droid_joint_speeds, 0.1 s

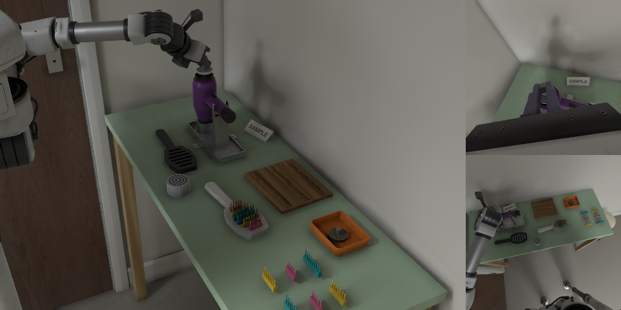R joints -66 99 82 112 121 68 -64, 854 98 217, 74 12 -66, 16 -99 0, 12. Torso joints 573. Base. Camera -103 -955 829, 60 59 -54, 70 -71 0

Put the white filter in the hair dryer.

[0.00, 0.00, 0.00, 0.00, 0.00, 0.00, 0.00, 0.93, 0.000, 0.000, 0.000, 0.00]
